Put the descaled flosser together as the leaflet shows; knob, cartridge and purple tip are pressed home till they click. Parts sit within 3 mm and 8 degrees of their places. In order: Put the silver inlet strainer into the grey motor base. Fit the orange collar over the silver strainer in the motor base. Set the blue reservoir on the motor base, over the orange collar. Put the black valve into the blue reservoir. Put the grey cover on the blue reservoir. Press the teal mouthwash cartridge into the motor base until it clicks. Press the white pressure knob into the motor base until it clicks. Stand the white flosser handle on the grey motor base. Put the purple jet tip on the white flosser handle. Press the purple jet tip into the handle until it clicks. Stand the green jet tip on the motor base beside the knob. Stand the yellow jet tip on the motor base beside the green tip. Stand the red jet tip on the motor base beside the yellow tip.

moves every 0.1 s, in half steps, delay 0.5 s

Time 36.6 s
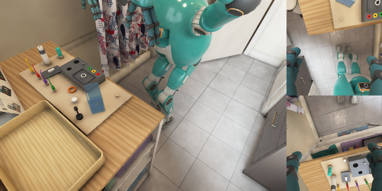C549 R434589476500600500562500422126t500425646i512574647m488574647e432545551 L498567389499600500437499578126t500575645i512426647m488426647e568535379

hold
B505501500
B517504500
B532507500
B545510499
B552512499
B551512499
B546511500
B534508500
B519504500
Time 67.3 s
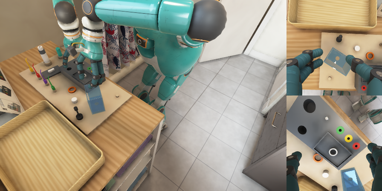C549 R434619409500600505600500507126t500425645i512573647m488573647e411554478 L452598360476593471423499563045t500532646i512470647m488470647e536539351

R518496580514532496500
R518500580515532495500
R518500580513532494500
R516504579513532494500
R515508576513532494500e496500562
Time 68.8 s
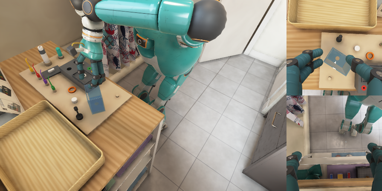C549 R446621461522594527578500437126t500425645i512573647m488573647e406551514 L452598360476593471423499563045t500532646i512470647m488470647e536540351

B477501544
B472501554
B468501562
R502500501 B465501569
B463501573
B462500576
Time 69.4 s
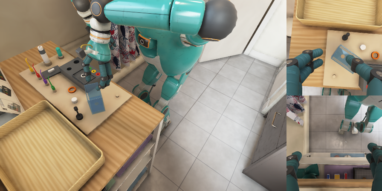C549 R450621458520594528581500442126t500425645i512573647m488573647e408551509 L461599357477593470419499559045t500532646i512470647m488470647e546539353

B462500576
B463501574
B465501569
B468501564
B472501556
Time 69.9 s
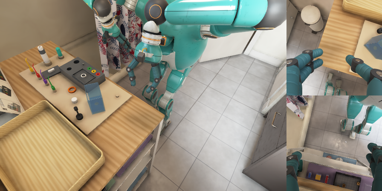C549 R473621449512594533594500466126t500425645i512573647m488573647e420551484 L511599356486593465406499535045t500532646i512470647m488470647e598540377

B476501547
B482501536
B488500524
B494500512
hold
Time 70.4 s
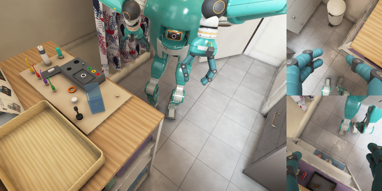C549 R497621447503594534600500492126t500425645i512573647m488573647e435551468 L558598367495593463400499509045t500532646i512470647m488470647e635540409

hold
hold
hold
hold
R501528491t500507500i500494500m500494500
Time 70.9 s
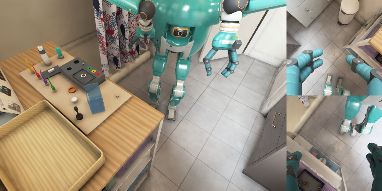C549 R505621448499594534600500502126t500425645i512573647m488573647e441551463 L574598375499593462400499499045t500532646i512470647m488470647e645540421

R504560481498498499500t500513500i500488500m500488500
R505586473497498501500t500512500i500488500m500488500
R506598466495498501500t500509500i500489500m500489500e517540456
R508602467493496500500t500507500i500489500m500489500e521538457
R508602467491494499500t500506500i500489500m500489500
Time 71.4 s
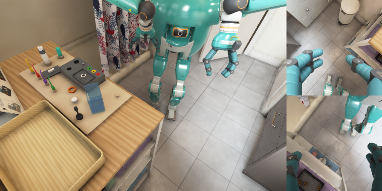C549 R505622448500594534600500502126t500425645i512573647m488573647e441552462 L574598374499593462400499499045t500532646i512470647m488470647e644539421

R506604466487492499500t500505500i500489500m500489500
R506604466485490498500t500506499i500489497m500489497
R507602469485490498500t500507500i500489493m500489493e521552468
R507602469483490497500t500508500i500488487m500488487e525552470
R506604466482488499500t500509498i500488487m500488487
